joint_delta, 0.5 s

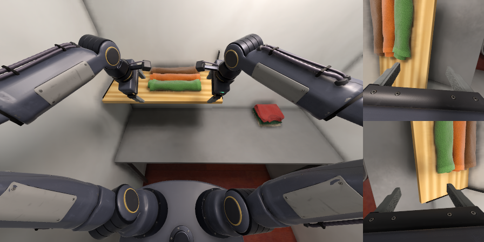R joints -3 7 26 93 -29 61 -59, 477 -123 1270, 49 14 -86, 87 -1 49, 99. L joints 22 4 44 94 -25 61 -68, 479 172 1271, 49 -14 -86, -87 0 -50, 100. Torso joints 592. Base. Head 0 52. Camera 47 0 1598, 61 0 -79, 0 -100 0

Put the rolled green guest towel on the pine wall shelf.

R534383474583577488421506 L536374445576630481383505 E501499
